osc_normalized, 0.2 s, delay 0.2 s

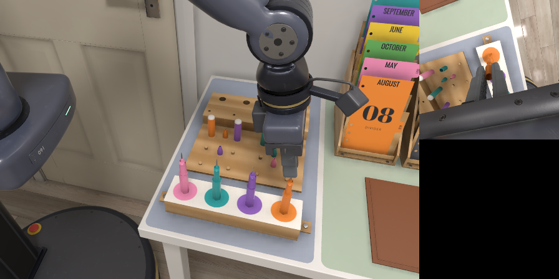R 620 -76 151, 19 -4 -98, -17 -99 0, 12. Base. Camera 535 -436 537, -8 72 -69, 100 10 -2

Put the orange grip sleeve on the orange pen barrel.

[0.001, 0.001, -0.041, 0.000, 0.000, 0.000, 0.83, 0.000, 0.000, 0.000]
